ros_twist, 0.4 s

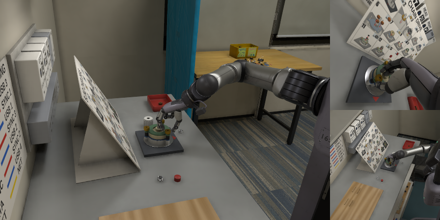R 392 -406 81, 8 -8 -99, 70 -70 11, 24, tips 11 21 104, 20 57 105, 5 58 105, -8 35 49. Base. Camera 872 263 546, -51 -74 -43, -83 56 4

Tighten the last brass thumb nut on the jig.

twist: {linear: {x: -0.003, y: -0.003, z: -0.001}, angular: {x: 0.00, y: 0.01, z: 1.76}}
gripper: {position: 0.026}
thumb: {thumb_x: 0.003, thumb_y: 0.000, thumb_z: 0.000}
index: {index_x: 0.000, index_y: 0.003, index_z: 0.000}
middle: {middle_x: 0.000, middle_y: 0.000, middle_z: 0.000}
ring: {ring_x: 0.000, ring_y: -0.004, ring_z: 0.012}
cmd_vel: {linear: {x: 0.000, y: 0.000}, angular: {z: 0.000}}
